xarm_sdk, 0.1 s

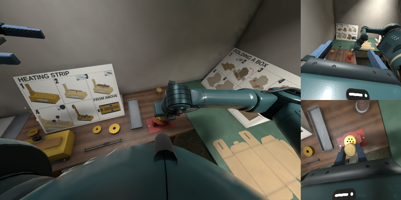R 379 -26 133, 38 10 -92, 25 -97 0, 31. L 326 321 438, 30 -94 -16, -95 -29 -10, 110. Base. Head 6 48. Camera 108 8 524, 67 7 -74, 10 -99 0
right.set_servo_cartesian([379.2, -26.0, 133.3, -179.9, -22.8, 14.6])
right.set_gripper_position(241)
left.set_servo_cartesian([325.6, 321.0, 438.4, -148.9, -79.2, -103.7])
left.set_gripper_position(850)
base.move(0.0, 0.0, 0.0)
head.move(6.0, 47.9)

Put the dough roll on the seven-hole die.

right.set_servo_cartesian([378.9, -24.7, 130.2, -179.8, -22.9, 15.0])
right.set_gripper_position(225)
left.set_servo_cartesian([325.5, 320.8, 438.6, -148.8, -79.2, -103.8])
base.move(-0.3, 0.1, 0.0)
